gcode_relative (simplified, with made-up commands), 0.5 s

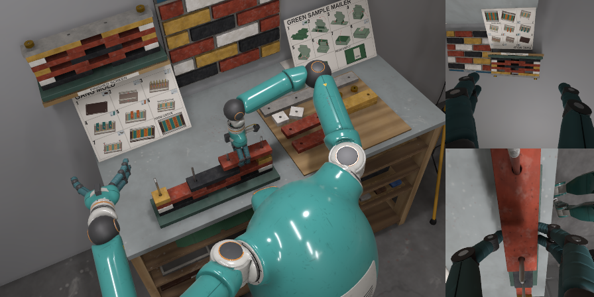R 405 -119 153, 0 0 -100, -95 31 0, 49, tips 0 -33 145, 12 34 146, -12 33 146. L 434 348 460, 88 -41 -24, 42 91 0, 126, tips 0 75 145, 12 -74 147, -12 -74 147. Base. Camera -426 519 1421, 54 -37 -76, -65 -75 -10

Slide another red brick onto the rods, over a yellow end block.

T1 G91 G1 X0.5 Y0.4 Z-17.4 A0.0 B0.0 C0.0 S34.8
T1 M100 (thumb) 0.0 -8.5 4.2
T1 M100 (index) 0.0 7.0 3.0
T1 M100 (middle) 0.0 7.0 3.0
